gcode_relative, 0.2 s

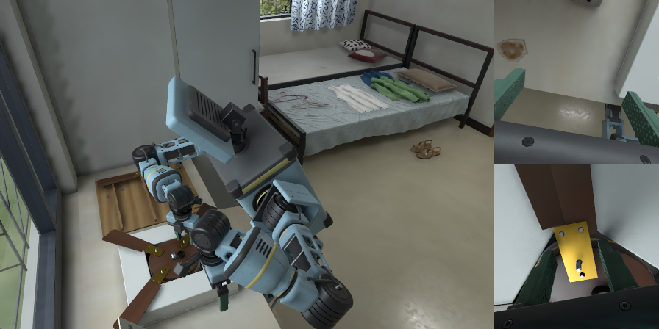R 330 3 89, 1 -2 -100, -71 70 -2, 48. L 334 400 305, -1 0 -100, 0 -100 0, 110. Base. Camera 479 947 1089, -32 -75 -58, -92 39 0

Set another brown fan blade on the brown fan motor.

T1 G91 G1 X1.0 Y-11.1 Z13.8 A0.0 B0.1 C-1.0 S47.6
